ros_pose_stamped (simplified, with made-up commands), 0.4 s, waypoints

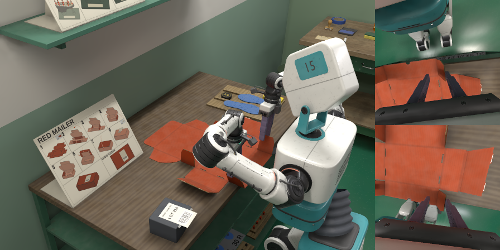R 312 -206 86, 1 14 -99, -1 -99 -14, 51. L 313 80 85, 0 -14 -99, 0 99 -14, 51. Base. Camera -224 1209 1106, 47 -69 -55, -83 -56 0
right_pose: {position: {x: 0.3119, y: -0.2057, z: 0.0861}, orientation: {x: -0.997, y: 0.006, z: -0.003, w: 0.072}}
right_gripper: {position: 0.0509}
left_pose: {position: {x: 0.3131, y: 0.0797, z: 0.0855}, orientation: {x: 0.002, y: 0.998, z: -0.068, w: 0.000}}
left_gripper: {position: 0.0512}
base: {forward: 0.0000, left: 0.0000, turn_left: 0.000}

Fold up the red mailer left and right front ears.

right_pose: {position: {x: 0.3128, y: -0.1904, z: 0.0921}, orientation: {x: -0.993, y: 0.004, z: -0.001, w: 0.121}}
right_gripper: {position: 0.0600}
left_pose: {position: {x: 0.3136, y: 0.0641, z: 0.0917}, orientation: {x: 0.002, y: 0.993, z: -0.120, w: -0.001}}
left_gripper: {position: 0.0601}
base: {forward: -0.0001, left: -0.0001, turn_left: 0.000}
